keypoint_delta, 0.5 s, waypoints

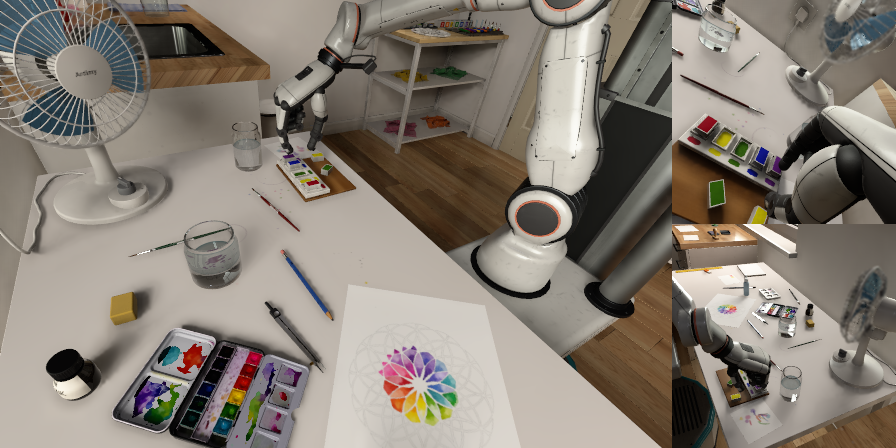R -64 379 773, 0 100 0, -90 0 -43, 20, tips 22 38 176, 22 96 178, 9 62 98, -14 57 90, -31 56 82. Base. Camera 436, 4 63 77, 100 -7 0

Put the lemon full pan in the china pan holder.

R549509525497500498504500504t500500500i499499500m500500505r500500504l501499502 B500500500
